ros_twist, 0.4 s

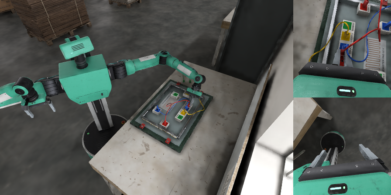R 334 -276 299, 0 0 -100, 0 -100 0, 110. L 435 687 62, 32 -48 -82, -83 -56 0, 12. Base. Camera 1141 92 1053, -66 23 -72, 36 93 -3

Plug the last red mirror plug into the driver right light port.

right_twist: {linear: {x: -0.001, y: 0.000, z: 0.000}, angular: {x: 0.00, y: 0.00, z: 0.00}}
right_gripper: {position: 0.110}
left_twist: {linear: {x: -0.050, y: 0.044, z: -0.001}, angular: {x: 0.00, y: 0.00, z: 0.00}}
left_gripper: {position: 0.000}
cmd_vel: {linear: {x: 0.000, y: 0.000}, angular: {z: 0.000}}
